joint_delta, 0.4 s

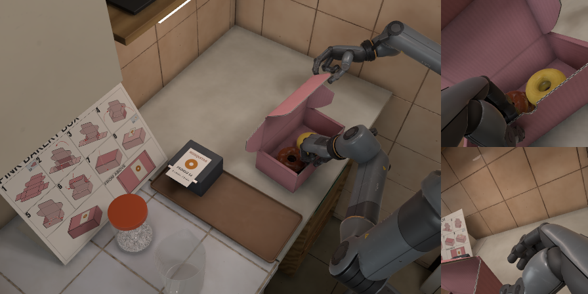R joints 15 21 -6 84 81 -56 7, 606 -117 1076, -12 88 -47, 99 14 1, 33, tips 17 22 123, 26 72 125, 6 72 124, -13 41 66. L joints 10 30 -61 104 -16 -70 80, 455 68 959, 3 0 -100, -99 -12 -3, 0, tips 18 -38 122, 24 -51 123, 6 -51 123, -14 -43 56. Torso joints 903. Base. Camera 31 783 1995, 48 -41 -78, -65 -76 1

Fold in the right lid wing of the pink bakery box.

R504498500492501501496501t500499500i500500500m500500500r500500500 L499498498491501504503500t504476489i499513494m500512494r500500500 B500500500
